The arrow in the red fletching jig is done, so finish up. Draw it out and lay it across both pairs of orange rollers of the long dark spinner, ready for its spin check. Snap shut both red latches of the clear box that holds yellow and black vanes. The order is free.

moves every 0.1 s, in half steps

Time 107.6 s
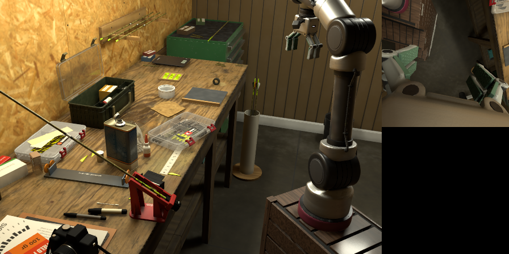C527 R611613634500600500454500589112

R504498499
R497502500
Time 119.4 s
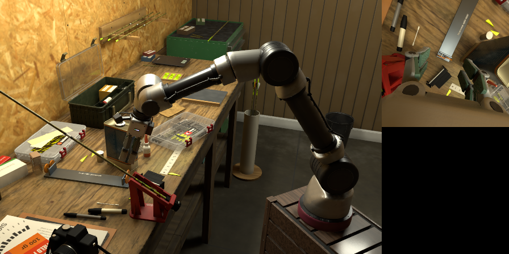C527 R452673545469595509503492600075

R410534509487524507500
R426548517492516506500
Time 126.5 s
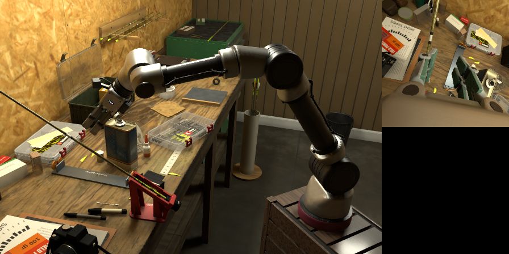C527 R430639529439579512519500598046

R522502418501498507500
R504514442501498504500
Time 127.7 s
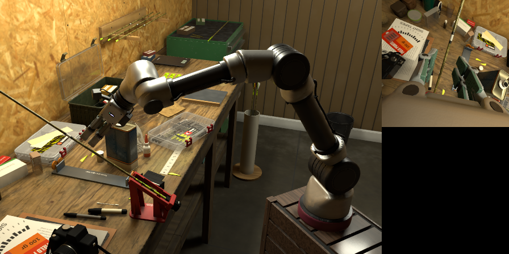C527 R431641516436576512518500598046

hold
hold
R500498500
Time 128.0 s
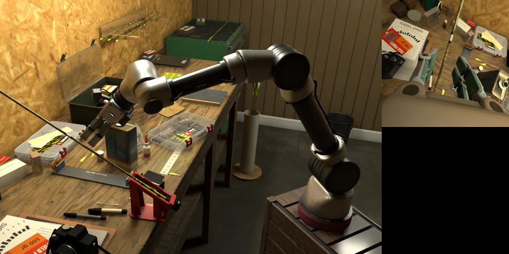C527 R431641516436576512518500598046

R497502500
R493512501
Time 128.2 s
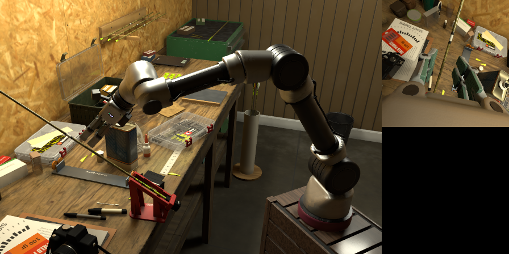C527 R430642517436576512518500598046

R490518501
R484526504
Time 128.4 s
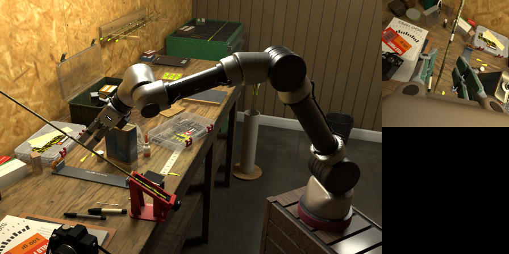C527 R429645517436576512518500598046

R482528504499502501500
R483528503
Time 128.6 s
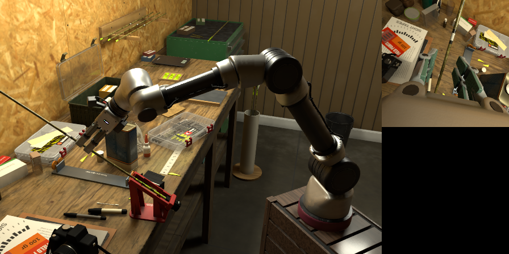C527 R427648517436576512518500598046

R487522501500500500460
R492514500500500500460
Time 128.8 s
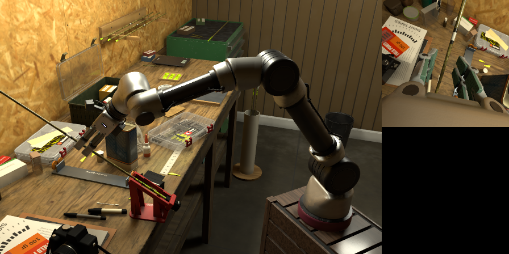C527 R425650518436576512519500598046

R496508501500500500460
R500500500
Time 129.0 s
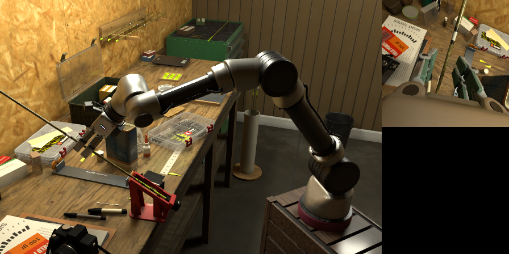C527 R424652518437576512519500598046

hold
R503496500500500500462
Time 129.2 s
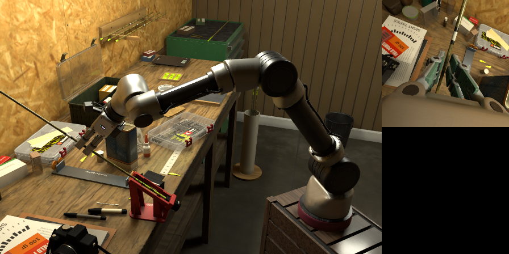C527 R424652518437576512519500598007

hold
hold
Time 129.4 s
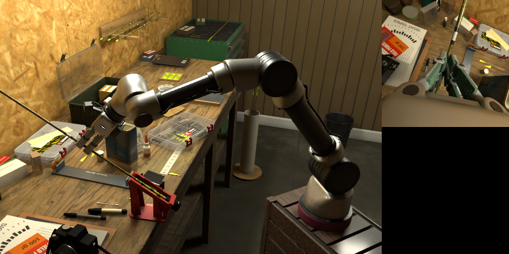C527 R424652518437576512519500598007

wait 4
R504496499
R504496496
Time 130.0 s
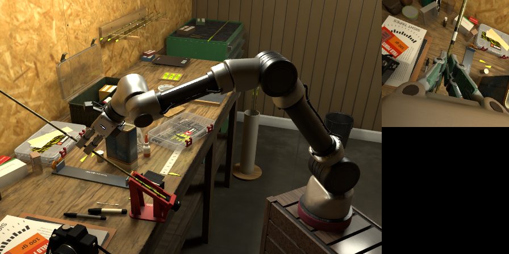C527 R424652518437576512519500598006

hold
hold
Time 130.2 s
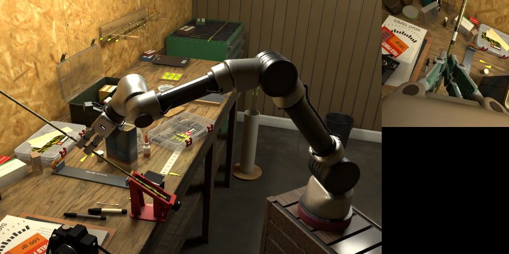C527 R424652517437576512518500598006

hold
R494490500
R483482503
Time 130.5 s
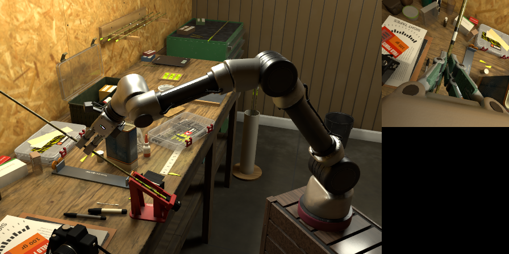C527 R424651517436576512518500598006

R476472504
R477462506500500497500
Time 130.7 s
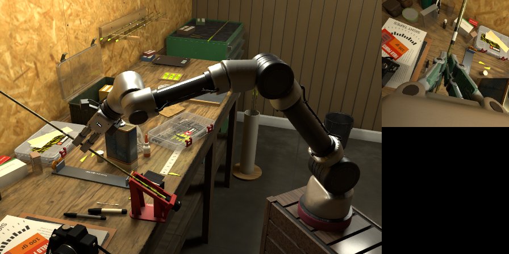C527 R422650518437577512519500598006

R504450504499500490500
R535452507496502482500
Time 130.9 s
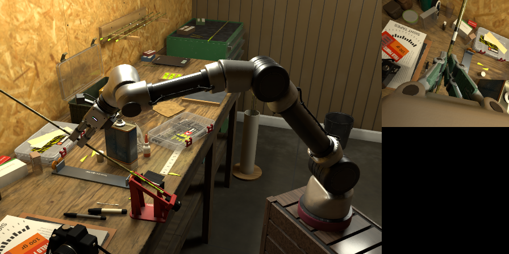C527 R420645519439579512519500598006

R548486525493504473500
R544538547491506466500
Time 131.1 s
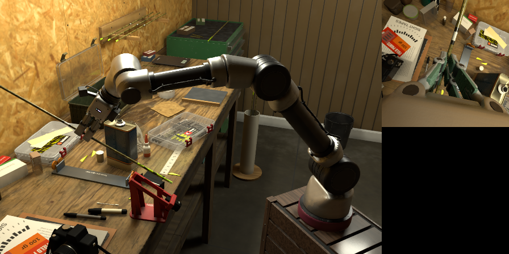C527 R425642521446584510520501598006

R537572562490508462500
R537578568491510463500
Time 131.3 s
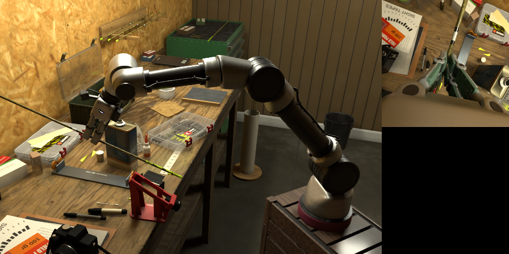C527 R428650527458590508522501597006

R533580572493508465500
R530580575494508469500
